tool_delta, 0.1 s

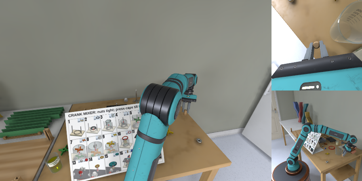R 350 537 701, -12 91 -41, -96 0 28, 20. Base. Camera 1393, 0 47 88, 100 1 0

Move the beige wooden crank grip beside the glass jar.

R497500507500500500480 B500500500
